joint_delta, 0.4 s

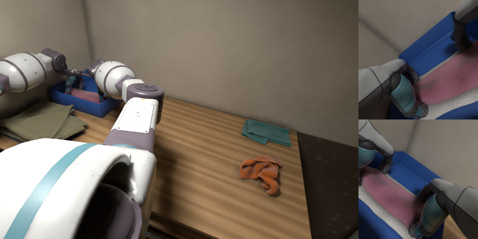R joints 95 -1 -87 44 51 -56 58, 957 158 47, 0 9 -100, 100 -1 -1, 79, tips 21 8 153, 30 107 154, 5 108 154. L joints 85 30 -59 48 51 -57 7, 996 359 49, -1 14 -99, -99 11 2, 79, tips 21 -8 153, 30 -107 155, 6 -108 154. Torso joints 517. Base. Camera -47 -300 683, 81 3 -58, 9 -99 9

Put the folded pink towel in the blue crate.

R519506491515517489505499t500500500i500500500m500500500 L510506504514501482502499t500500500i500499500m500500500 B500500500
